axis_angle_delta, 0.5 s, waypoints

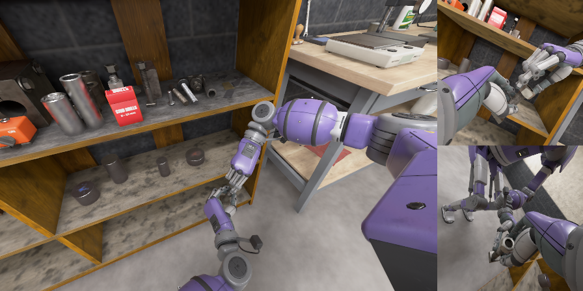R 450 -287 629, 14 30 -95, -54 82 18, 32, tips 15 14 124, 15 79 126, 7 43 74, -10 40 66. L 461 -267 584, 48 -81 -33, -86 -37 -35, 13, tips 15 -26 124, 24 -54 125, 6 -54 125, -11 -44 55. Head -36 42. Camera 215 -49 1084, 60 -44 -67, -59 -81 0

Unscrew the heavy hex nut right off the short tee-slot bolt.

right position: 0.0 0.1 0.1; rotation: 0.15 0.29 -0.94 64.9; gripper: 3.2; thumb: 0.0 0.1 0.0; index: 0.0 -0.1 0.0; middle: 0.0 0.0 0.0; ring: 0.0 0.0 -0.1
left position: 0.0 0.0 0.1; gripper: 0.0; thumb: 0.5 -2.9 -1.0; index: -0.4 1.4 -0.7; middle: -0.1 1.1 -0.6; ring: 0.0 0.0 0.0
